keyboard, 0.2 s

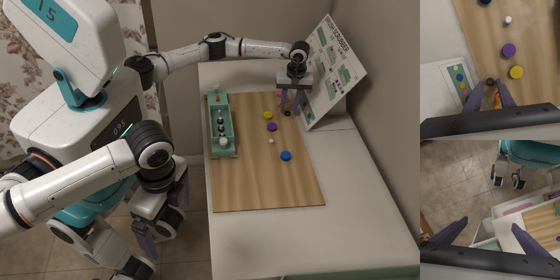R -104 642 350, 0 100 0, 42 0 91, 128. L 291 889 988, 0 100 0, -100 0 9, 38. Base. Camera 926, -2 73 68, 100 2 0

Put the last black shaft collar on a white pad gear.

L> f9
